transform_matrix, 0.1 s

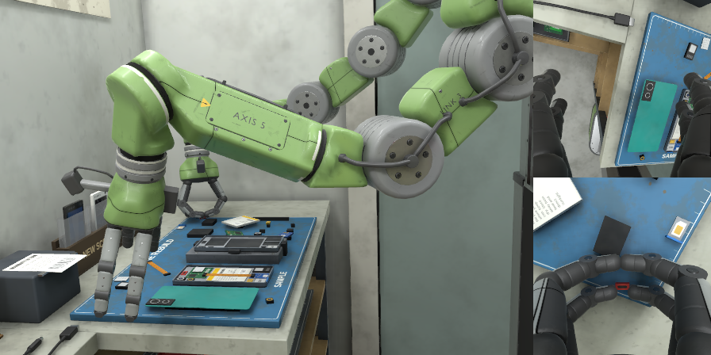R 594 -277 16, -9 20 -98, 91 41 0, 0, tips 18 -7 130, 18 5 130, -18 13 130, -18 -13 131. L 515 282 99, 29 -20 -94, 18 -95 26, 126, tips 18 74 147, 18 -74 147, -18 -74 147, -18 74 147. Base. Camera 195 910 349, 19 -96 -19, -98 -19 -5
right matrix: -0.399 0.913 -0.086 0.594 0.892 0.409 0.195 -0.277 0.213 0.001 -0.977 0.016; gripper: 0.000; thumb: 0.018 -0.007 0.130; index: 0.018 0.005 0.130; middle: -0.018 0.013 0.130; ring: -0.018 -0.013 0.131
left matrix: 0.941 0.181 0.286 0.515 0.243 -0.950 -0.197 0.282 0.236 0.255 -0.938 0.099; gripper: 0.126; thumb: 0.018 0.074 0.147; index: 0.018 -0.074 0.147; middle: -0.018 -0.074 0.147; ring: -0.018 0.074 0.147
base: 0.000 0.000 0.000

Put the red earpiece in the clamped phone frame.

right matrix: -0.399 0.913 -0.086 0.594 0.892 0.409 0.195 -0.276 0.213 0.001 -0.977 0.016; thumb: 0.018 -0.006 0.129; index: 0.018 0.002 0.129; middle: -0.018 0.009 0.128; ring: -0.018 -0.009 0.128
left matrix: 0.941 0.182 0.287 0.515 0.243 -0.950 -0.197 0.282 0.236 0.255 -0.938 0.099
